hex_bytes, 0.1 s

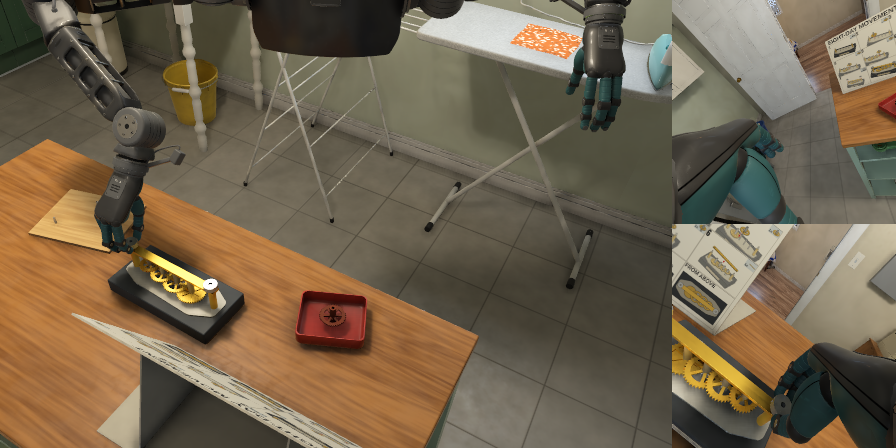R -374 803 802, 1 100 0, -43 0 -90, 18, tips 14 30 124, 24 64 125, 6 64 124, -10 41 63. L 453 528 895, 0 100 0, 3 0 100, 96, tips 15 12 123, 21 -106 124, 4 -106 125, -13 -107 122. Base. Camera 906, 2 68 73, 100 -3 0

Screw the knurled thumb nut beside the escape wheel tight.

8037FD8048167F9AAAF7280D80B8038008008008027F47F98008017E2800800800800800800000800800800800800800800800800800800800800800800
